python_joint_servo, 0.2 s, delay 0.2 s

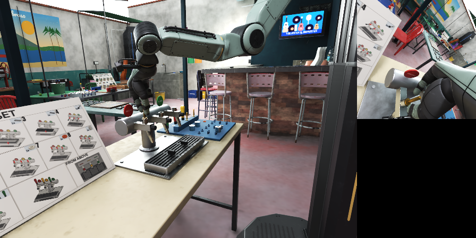R joints -40 33 65 -40 -98 72, 617 284 997, -9 -16 -98, 76 -65 3, 13, tips 19 34 149, 21 79 150, 8 52 88, -14 49 80. Torso joints 824. Base. Camera 261 948 1149, 31 -92 -25, -95 -31 -4
arm.servo_j([-0.706, 0.570, 1.127, -0.705, -1.708, 1.252])
arm.gripper.move(0.013)
arm.move_thumb(0.019, 0.034, 0.149)
arm.move_index(0.021, 0.079, 0.150)
arm.move_middle(0.008, 0.052, 0.088)
arm.move_ring(-0.014, 0.049, 0.080)
torso.move(0.824)
base.move(0.000, 0.000, 0.000)

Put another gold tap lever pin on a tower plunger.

arm.servo_j([-0.706, 0.571, 1.157, -0.708, -1.732, 1.232])
arm.gripper.move(0.006)
arm.move_thumb(0.019, 0.040, 0.148)
arm.move_index(0.021, 0.073, 0.149)
arm.move_middle(0.008, 0.053, 0.088)
arm.move_ring(-0.014, 0.049, 0.079)
